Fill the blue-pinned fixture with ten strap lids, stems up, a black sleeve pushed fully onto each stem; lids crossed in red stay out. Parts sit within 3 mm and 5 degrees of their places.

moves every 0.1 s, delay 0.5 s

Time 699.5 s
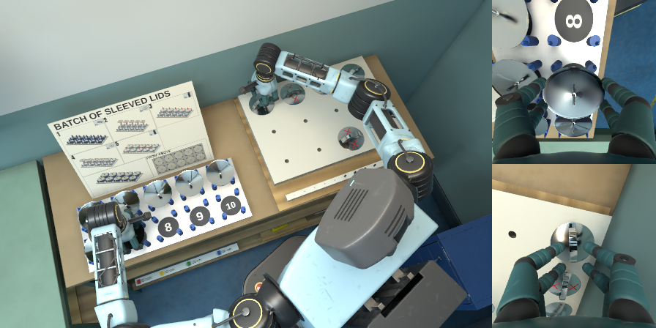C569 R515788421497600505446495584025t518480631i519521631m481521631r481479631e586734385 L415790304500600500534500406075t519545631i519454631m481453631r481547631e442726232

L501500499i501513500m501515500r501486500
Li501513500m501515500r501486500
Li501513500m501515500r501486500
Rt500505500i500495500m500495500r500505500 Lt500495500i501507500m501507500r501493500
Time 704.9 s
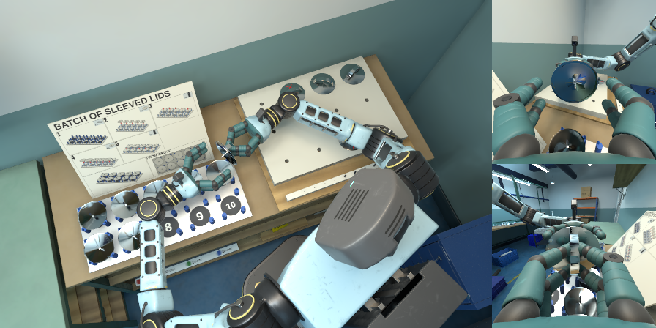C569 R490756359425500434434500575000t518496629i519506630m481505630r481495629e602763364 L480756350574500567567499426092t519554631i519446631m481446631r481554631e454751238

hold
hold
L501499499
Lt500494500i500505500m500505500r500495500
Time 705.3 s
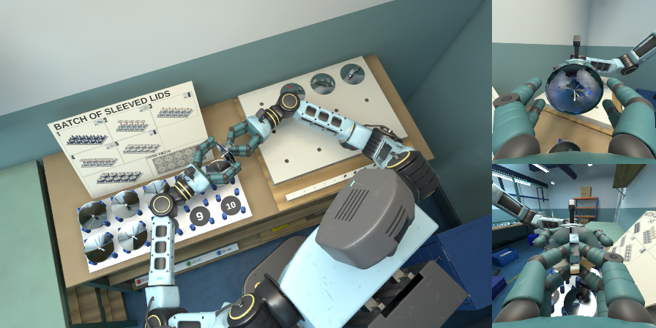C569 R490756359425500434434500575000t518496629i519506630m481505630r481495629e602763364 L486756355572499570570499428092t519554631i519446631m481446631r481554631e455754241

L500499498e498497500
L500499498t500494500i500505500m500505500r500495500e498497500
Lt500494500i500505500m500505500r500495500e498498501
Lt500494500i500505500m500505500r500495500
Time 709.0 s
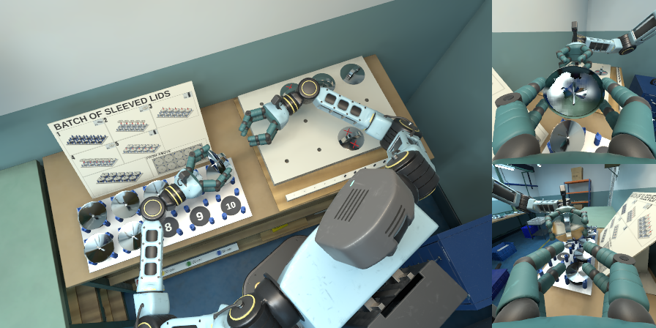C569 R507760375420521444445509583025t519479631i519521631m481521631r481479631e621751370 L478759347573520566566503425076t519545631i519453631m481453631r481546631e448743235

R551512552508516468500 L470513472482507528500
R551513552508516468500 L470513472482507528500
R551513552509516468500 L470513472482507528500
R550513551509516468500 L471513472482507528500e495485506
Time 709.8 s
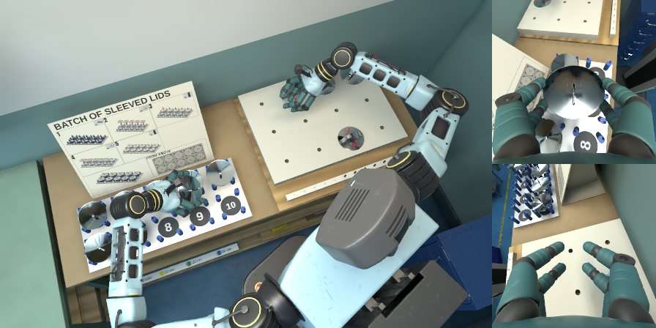C569 R539769409442578478488518598025t519479631i519521631m481521631r481479631e634727376 L458769329550579537550508414076t519545631i519453631m481453631r481546631e442728233

R541519543508514472500 L477520477485506524500
R530524531506510479500 L485526484489504517500
R518525517504506487500 L492525491
L497518496497502504500
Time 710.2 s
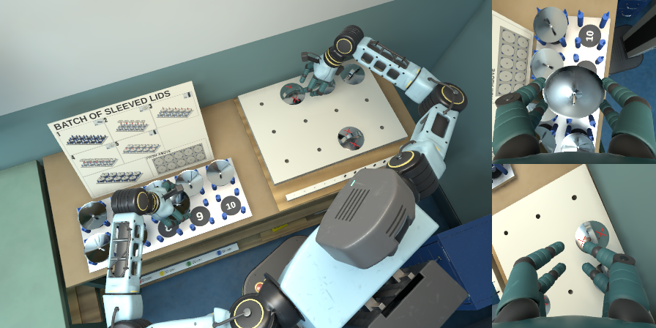C569 R556774426469595494510509599025t519479631i519521631m481521631r481479631e629727379 L448774320525595517541506409076t519545631i519453631m481453631r481546631e441723234

R502509501
R500503499
L501500498
hold
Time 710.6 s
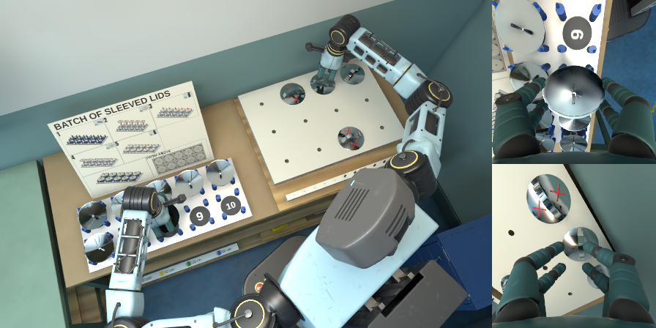C569 R569781440497600503525498597025t519479631i519521631m481521631r481479631e622729382 L441781313502600502535501406076t519545631i519453631m481453631r481546631e441724236

hold
hold
R500505499500498500500 L500508499
R500511499500496499500 L500516499
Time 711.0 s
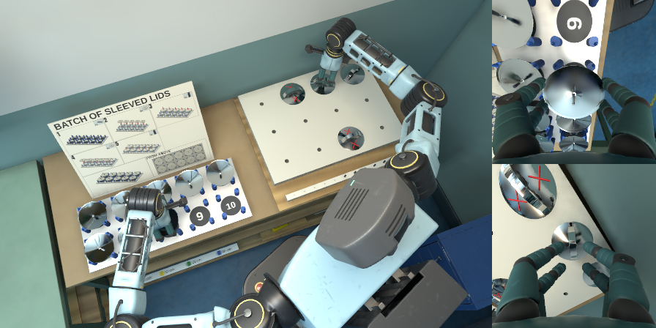C569 R570784442501600505527495596025t519479631i519521631m481521631r481479631e621730382 L440785313500600500534500406076t519545631i519453631m481453631r481546631e441725236

R500519499500493499500 L500524499501500500500
R500523499500493499500 L500527500
R500523498500494500500 L500524500
R501519498 L501519499
R501513499 Lt499490500i501514500m501515500r501486500
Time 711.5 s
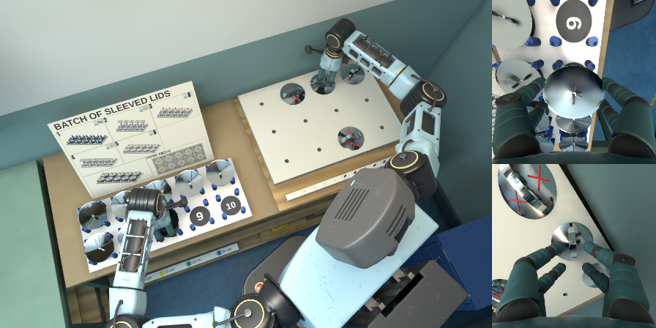C569 R570786442501600505525495597025t519479631i519521631m481521631r481479631e621730382 L440787313500600500534500406076t519545631i519453631m481453631r481546631e441725236

L501505499i501514500m501515500r501486500
R500502499 Li501514500m501515500r501486500
Li501514500m501515500r501486500
Li501514500m501515500r501486500
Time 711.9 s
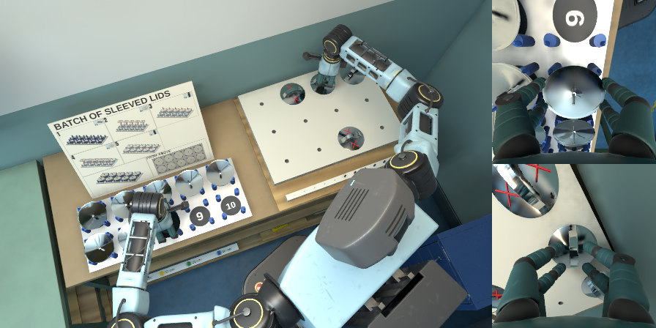C569 R570792442502600505519495598025t519479631i519521631m481521631r481479631e620732382 L440794313501600500534500406076t519545631i519453631m481453631r481546631e442728236

Li501514500m501515500r501486500
Rt500505500i500495500m500495500r500505500 Lt500495500i501507500m501507500r501493500
Lt500501500i500500501m500501500r500500499
Rt500505500i500495500m500495500r500505500 Lt500502500i500498500m500498500r500502500
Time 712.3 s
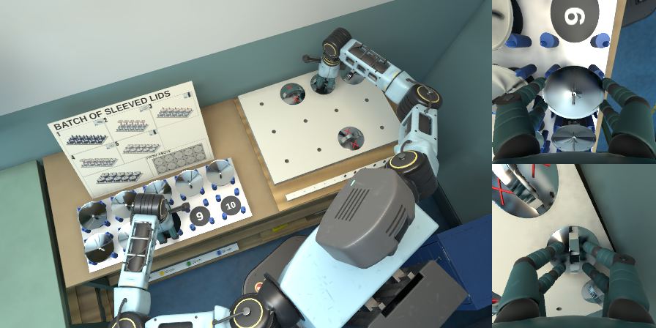C569 R570795442501600505518495598025t519479631i519521631m481521631r481479631e620733381 L440796313500600501534500406076t519545631i519453631m481453631r481546631e442729237

Rt500505500i500495500m500495500r500505500 Lt500504500i500496500m500496500r500504500
Rt500505500i500495500m500495500r500505500 Lt500506500i500495500m500495500r500505501
Rt500505500i500495500m500495500r500505500 Lm500495500
Rt500505500i500495500m500495500r500505500 Lt500503500i500499500m500499500r500502500
Rt500505500i500495500m500495500r500505500
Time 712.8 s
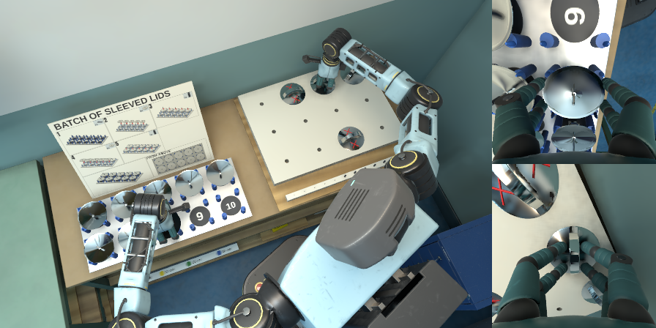C569 R570795442501600505518495598016t519484631i519516631m481516631r481484631e620733381 L440796313500600501534501406080t519547631i519451631m481452631r481548630e442729237

Rt500505500i500495500m500495500r500505500 Lt500499500
Rt500505500i500495500m500495500r500505500
Rt500504498i500493497m500494497r500506497
Rt500511494i500482490m500483490r500517490
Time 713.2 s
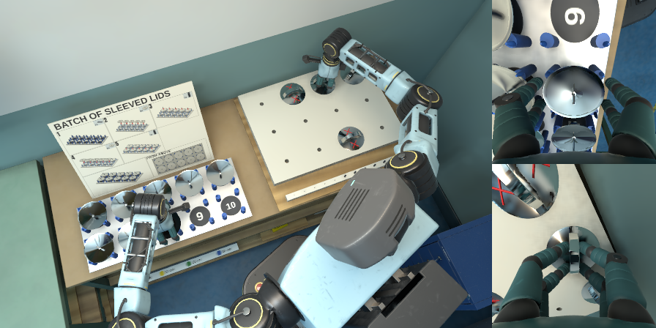C569 R570795442501600505518495598005t519490631i519511631m481511631r481489631e620733381 L440796313500600501534500406089t519553631i519447631m481447631r481552631e442729237

Rt500517489i500472481m500473482r500527482
Rt500518489i500471481m500472482r500527482
R500495499i500473482m500474483 L500497499
R500489499r500525484 L500492498
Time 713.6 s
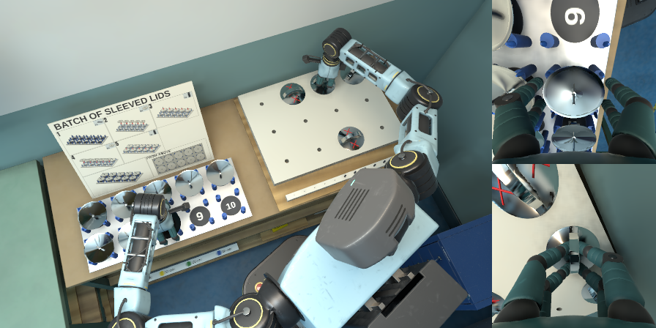C569 R570795442501600505518495598000t519494631i519508632m481508632r481492632e620733381 L440796313500600501534500406088t519552631i519448631m481448631r481552631e442729237

R500479499 L500483498
R500468499 L500474499
R493464490499498505500 L504469503502499496500
R479468475496494512500 L510471509506497489500
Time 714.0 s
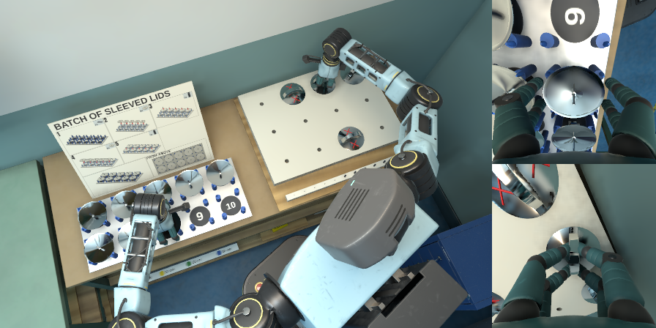C569 R570795442501600505518495598000t519496629i519505630m481505630r481495629e620733381 L440796313500600501534500406088t519552631i519448631m481448631r481552631e442729237

R465474460494490520500e519491494 L516475514510496482500
R455478450492487526500e521492492 L520477518513495477500
R450479444491486529500 L522477521515495475500
R448479442490486530500 L524478521516494474500
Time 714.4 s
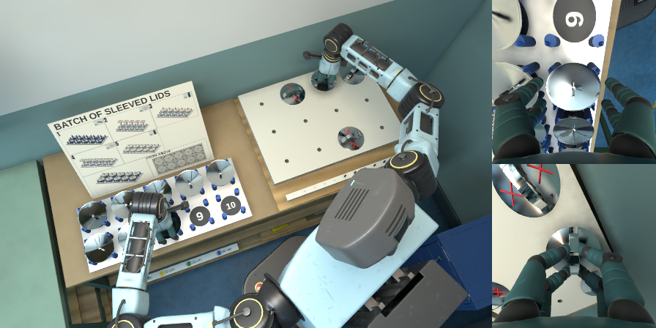C569 R570786441500600505518495598000t519496629i519505630m481505630r481495629e621731382 L440789313501600501534501406087t519552631i519448631m481448631r481552631e441727236

R447479441490486531500 L524478522516494473500
R447480442490486531500 L524478522516494473500
R447480442489485531500 L524478523516494473500e502506498
R447480442489485531500 L525478523516494473500
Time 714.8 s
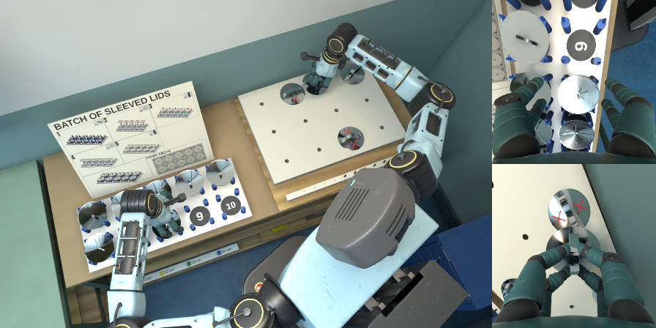C569 R559780430480598499508503600000t518496629i519505630m481505630r481495629e626729380 L445782318519598511538503408087t519552631i519448631m481448631r481552631e441726235

R446480442490485532500 L525478523517494473500
R446481442490486532500 L525478522517494472500
R446481442490486532500 L525479522516494472500
R446481442490486531500 L525479522516494473500
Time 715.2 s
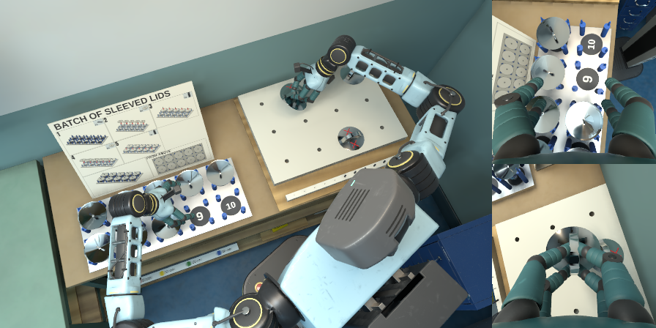C569 R539773409449584482487513598000t518496629i519505630m481505630r481495629e631729377 L455774326547583531546507412087t519552631i519448631m481448631r481552631e442728234

R446481442490486531500 L525479523516494473500
R445481443490486531500t500515491i500473481 L526479523516494473500
R446482444490486532500e455546483 L526481523516494473500
R448484447491486531500 L526484522516494473500
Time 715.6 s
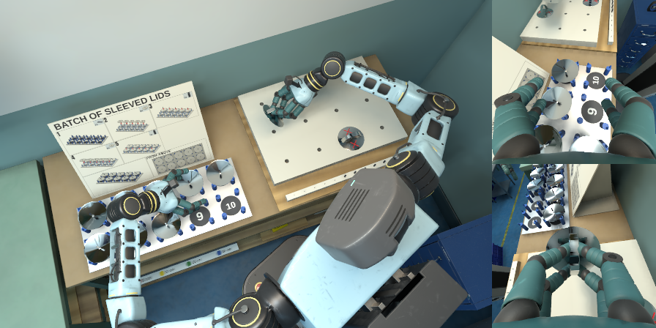C569 R521766391429560464467516593000t518496629i519505630m481505630r481495629e629737375 L463767334565559547554507416087t519552631i519448631m481448631r481552631e443732233

R456488454492487529500 L524489521514495476500
R466492465493489524500 L521494517512495480500
R478496477495493517500 L516497512508496486500
R489498488497496510500t500516491i500474483r500524485 L511499506505498492500
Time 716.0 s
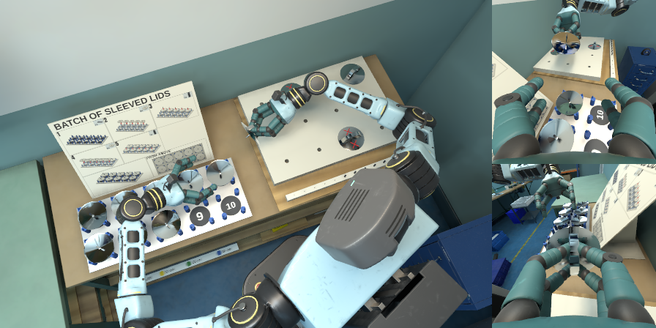C569 R504760373421530447448511584000t518496629i519505630m481505630r481495629e617751371 L471760342575530559561504421087t519552631i519448631m481448631r481552631e446739235

hold
hold
L501500500
hold
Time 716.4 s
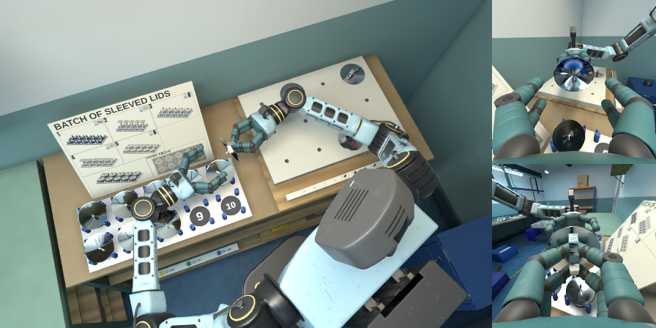C569 R492756360424504435435502576000t518496629i519505630m481505630r481495629e604762365 L478756348576504565565500424087t519552631i519448631m481448631r481552631e451748237

hold
L510499505501498499500t500503500i500497500m500498500r500502500
L518499511502496499500
L524499516m500498500r500502500
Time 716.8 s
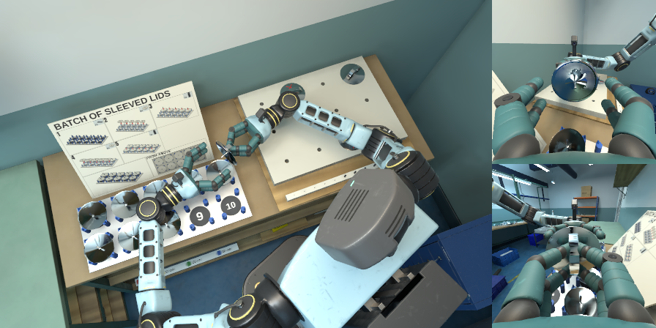C569 R491756359425500434434500575000t518496629i519505630m481505630r481495629e602763364 L479756349575500566566500425087t519552631i519448631m481448631r481552631e452750238

L524499517501497499500
L518499512
hold
L504500502
hold
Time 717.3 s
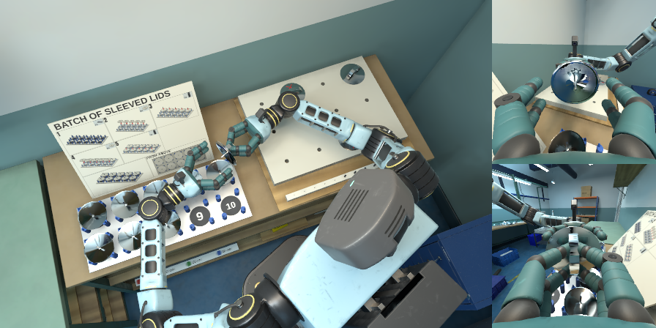C569 R490756359425500434434500575000t518496629i519505630m481505630r481495629e602763364 L482756351574498567567500426092t519554631i519446631m481447631r481553631e453751239

hold
hold
L501499499t500494500i500504500m500505500r500495500
hold
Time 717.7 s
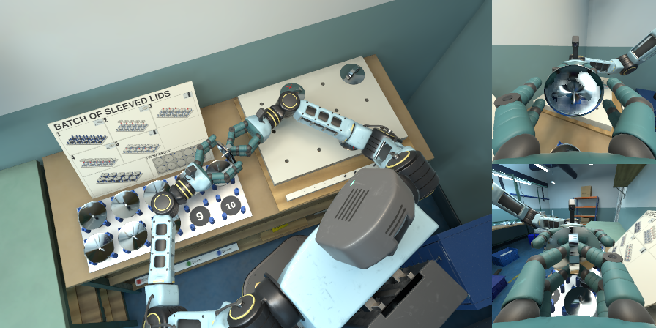C569 R491756359425500434434500575000t518496629i519505630m481505630r481495629e602763364 L487756355573498569569500427093t519555631i519446631m481446631r481554631e455753241

Lm500505500r500495500
Lt500495500i500504500m500505500r500495500
Lt500494500i500504500m500505500r500495500
Lt500498500i500504500m500505500r500495500
Lt499500500i500504499m500500501r500499500
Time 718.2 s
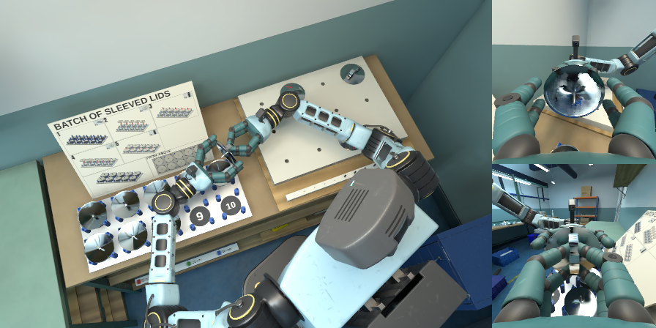C569 R491756359425500434434500575000t518496629i519505630m481505630r481495629e602763364 L487756356573498569569500427089t519552631i519447631m481448631r481552631e455753241

Lt500496500i500503500m500505500r500495500
Lt500492501i500508501m500511501r500490501
Lt500488500i500513501m500517500r500484500
Li500514501m500516500
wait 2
Rt500508496i500486493m500486493r500513494
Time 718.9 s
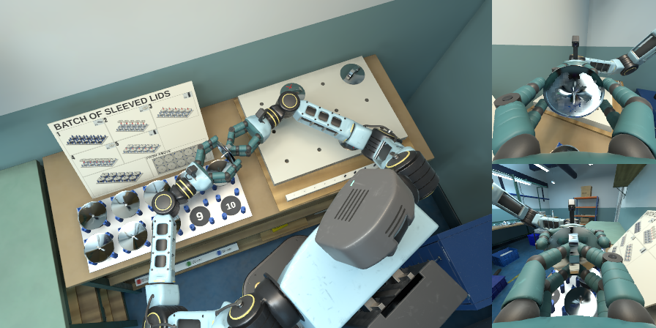C569 R490756359425500434434500575000t518496629i519505630m481505630r481495629e602763364 L487756355573498569569500427077t519546631i519453631m481453631r481546631e455753241

Rt501500500i500501500m500499500r500499500
Rt500498500i500502500m500502500r500498500
Rt500496500i500504500m500504500r500496500
Rt500489500i500510500m500511500r500490500
Rt500485501i500514500m500514500r500486501
Rt500489501r500489501
Rt500495501i500506501m500505501
hold
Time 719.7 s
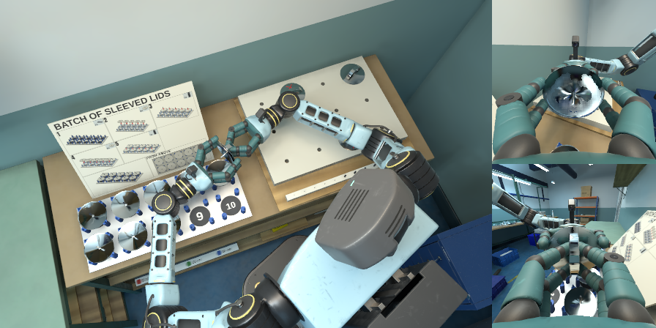C569 R491756359425500434434500575000t518493630i519508630m481508630r481493630e602763364 L487756355573498569569500427077t519545631i519453632m481453631r481546631e455753241

hold
R502500501 L500499499
R505500503 L499499497
R511500508 L496500495
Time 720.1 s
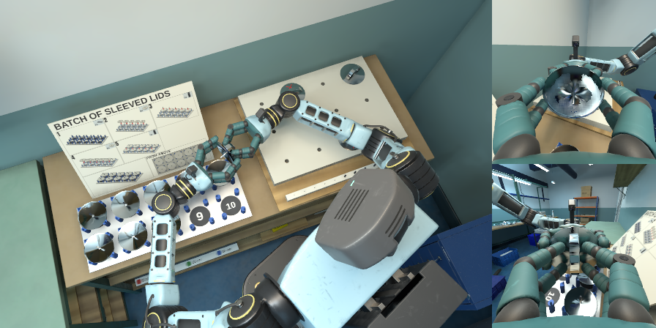C569 R491756359425500434434500575026t518479631i519521631m481521631r481480631e602763364 L487756355573498569569500427076t519545631i519453632m481453631r481545631e455753241

R517499513 L494500492
R527501522503500497500 L491502489498501504500
R539504532508500492500 L490504486494502510500
R550507542514499487500 L489507484490504517500
R558509549517499483500 L489509482487505522500
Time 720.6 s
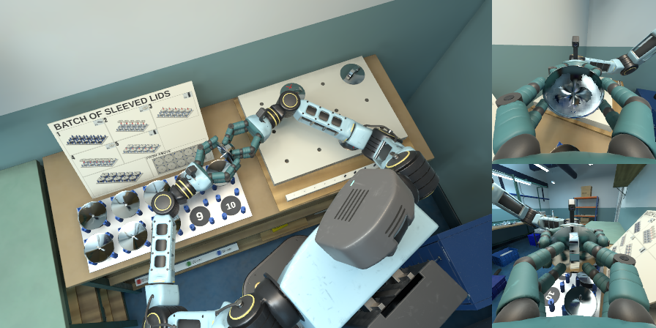C569 R492756360425500434434500575025t518479631i519521631m481520631r481480631e603763364 L486756355573498569569500427076t519545631i519453632m481453631r481545631e454753241

R562510552519498481500e535460523 L489510481485506524500
R564511554520499480500 L488511480485506525500
R564511554521499480500 L488511480485506525500
R564511554521499480500 L487511480485506525500
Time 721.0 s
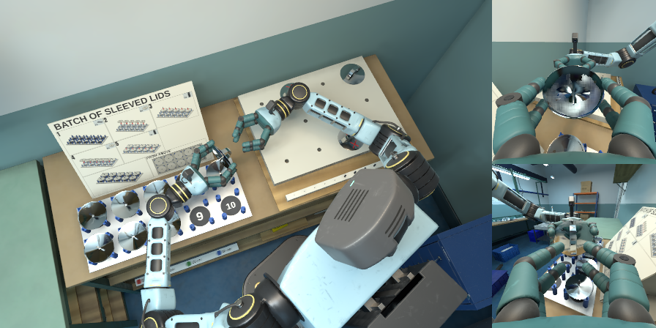C569 R502758369425509435434499575025t518479631i519521631m481520631r481480631e610758367 L483758351574507567567502426076t519545631i519453632m481453631r481545631e452749238

R564510553521498479500 L488511480484506525500
R564511553520498479500 L488511480484505525500e490476504
R564511553520499479500 L488511480484506526500e491477506
R563511553520499479500 L488511480485506526500e492479508
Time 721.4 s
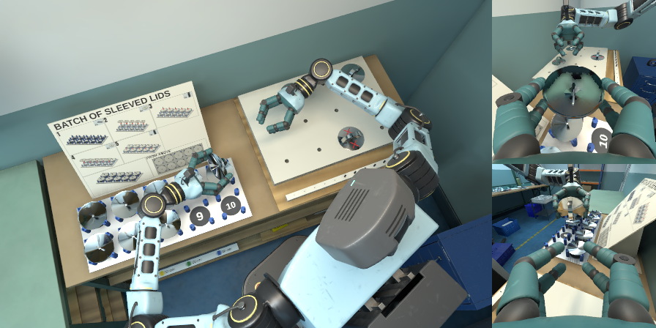C569 R522762386430538439433497574025t518479631i519521631m481520631r481480631e621746373 L480762345572537559561507421076t519545631i519453632m481453631r481545631e446739236

R563511553521499479500 L489511480485506525500
R563512553521499479500 L489511480484506525500
R564512553521499479500 L489512480484506525500
R564512552521499479500 L489512481484506526500
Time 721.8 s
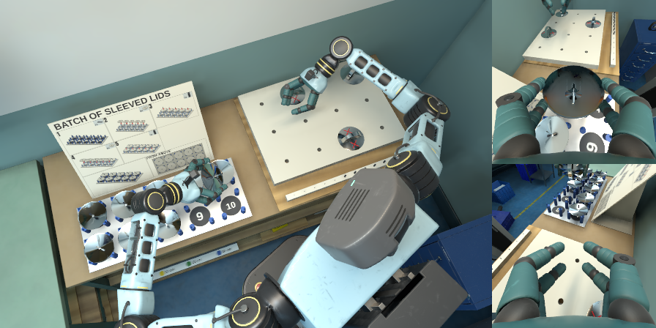C569 R542766404442564450431495573025t518479631i519521631m481520631r481480631e627736377 L476767339561564546554509416076t519545631i519453632m481453631r481545631e443731236

R564512552521499479500 L489512481485506525500
R564512552521499479500 L490512481485506525500
R563513552521499479500 L490514480485506525500
R562513551521499479500 L491517481485506524500
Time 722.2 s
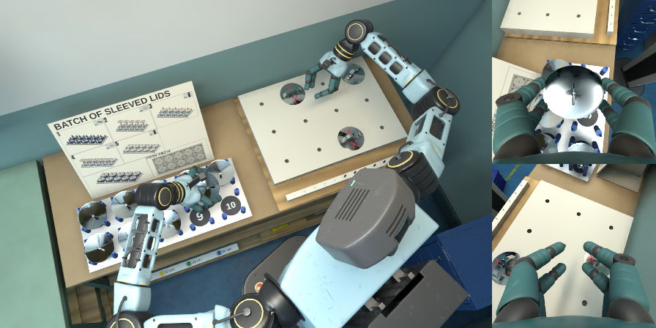C569 R562771421459584466430494571025t518479631i519521631m481520631r481480631e630729378 L472771332543585530546508411076t519545631i519453632m481453631r481545631e441726239

R553517544519499482500 L492520484487505520500
R539523532514500486500 L495525489491503514500
R524523519509500491500 L498522493
R512516508 L500515496
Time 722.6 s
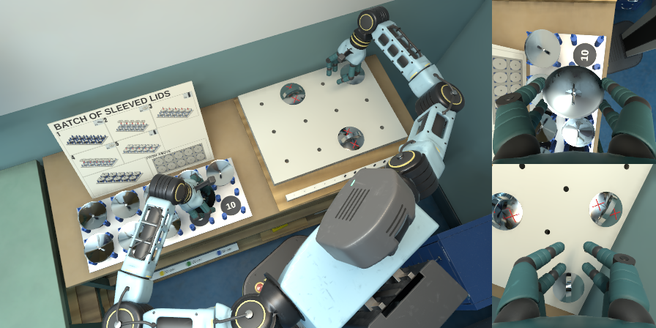C569 R582775439478596485428494569025t518479631i519521631m481520631r481480631e630726379 L467776326519597513538505408076t519545631i519453632m481453631r481545631e440724244

hold
hold
hold
R500500499
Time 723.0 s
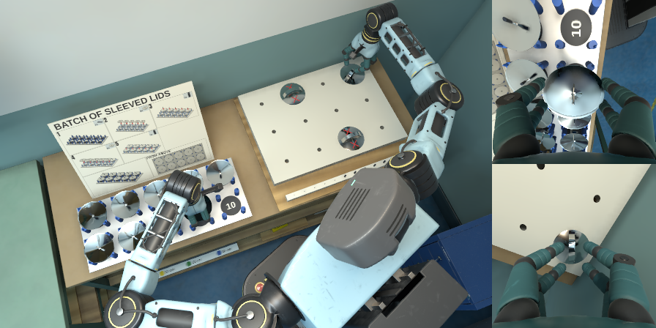C569 R597782451494600501426495568025t518479631i519521631m481520631r481480631e629726380 L465783322501600501534500406076t519545631i519453632m481453631r481545631e441725248

L500500499
hold
hold
hold
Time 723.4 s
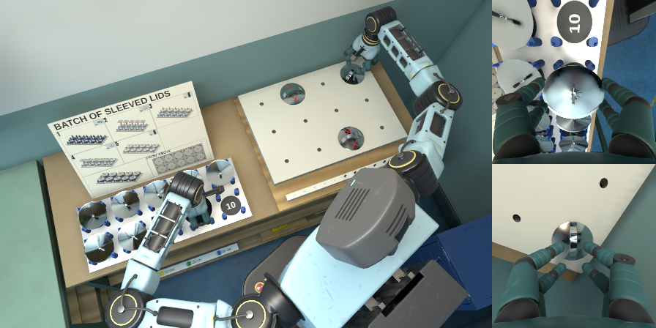C569 R598784452496600503426495567025t518479631i519521631m481520631r481480631e629726379 L465785322500600500534500406076t519545631i519453632m481453631r481545631e441726249

hold
R499498498 L499499498
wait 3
R500499498
hold
R500500498 L500501499
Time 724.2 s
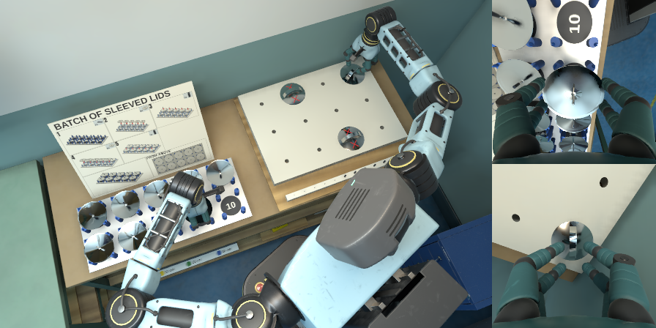C569 R598784452496600503426495567025t518479631i519521631m481520631r481480631e629727379 L465785322500600500534500406076t519545631i519453632m481453631r481545631e441726248

R500505498501501500500 L500508499
R501511497501502500500 L500516498500500499500
R501518497501503500500 L500524498
R501523497 L500527498500501499500
R500523498501502500500 L500525498e502506501
R500520498 L500519498501500499500
